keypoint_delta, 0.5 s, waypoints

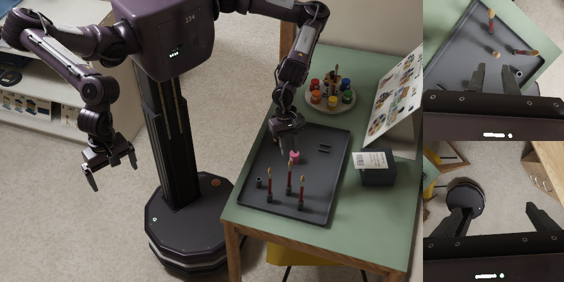R -341 1019 842, 0 100 0, -82 0 -58, 110. L 164 1237 1094, 8 95 -29, -97 1 -24, 28. Base. Camera 1447, -6 73 68, 100 8 0

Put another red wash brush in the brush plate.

R500500501501499500501499500 L495506492500499500500499500 B500500500
